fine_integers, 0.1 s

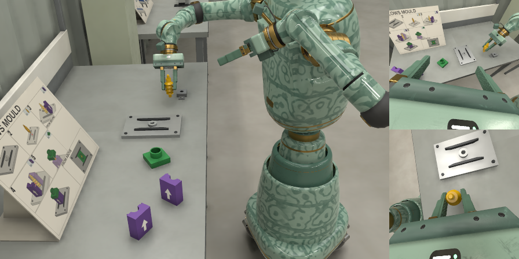R 514 -110 947, 17 55 -82, 95 -30 -1, 31. L 402 267 1192, 71 -49 -50, -65 -74 -20, 110. Base. Camera 784 1359 1664, -20 -83 -52, -96 26 -5
51397,-11005,94745,-21737,-15853,-6882,3129,40248,26722,119173,23464,-10422,14592,11000,0,0,0

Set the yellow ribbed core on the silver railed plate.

54948,-6409,94614,-21759,-15771,-7116,2464,40249,26734,119166,23445,-10419,14593,11000,-4,0,1
